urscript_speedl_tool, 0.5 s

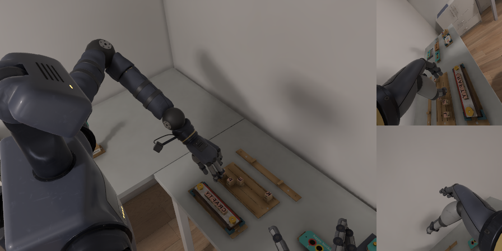R 147 574 331, 9 -3 100, 98 -20 -9, 96, tips 15 -12 123, 21 106 124, 4 106 125, -13 107 122, -28 104 102. L -29 894 738, 20 98 -4, -70 17 69, 35, tips 16 -22 125, 23 -72 125, 6 -72 125, -10 -40 66, -21 -39 60. Camera 1878, -8 67 74, 99 12 0

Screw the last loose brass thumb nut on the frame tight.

speedl(in_tool([0.000, 0.000, 0.000, 0.00, 0.00, 0.00]), a=5) # right
rq_move(0) # right
set_thumb([0.000, 0.000, 0.000]) # right
set_index([0.000, 0.000, 0.000]) # right
set_middle([0.000, 0.000, 0.000]) # right
set_ring([0.000, 0.000, 0.000]) # right
set_little([0.000, 0.000, 0.000]) # right
speedl(in_tool([-0.004, 0.006, -0.009, 0.06, -0.08, -0.21]), a=5) # left
rq_move(162) # left
set_thumb([0.000, 0.000, 0.000]) # left
set_index([0.000, 0.000, 0.000]) # left
set_middle([0.000, 0.000, 0.000]) # left
set_ring([0.000, 0.000, 0.000]) # left
set_little([0.000, 0.000, 0.000]) # left
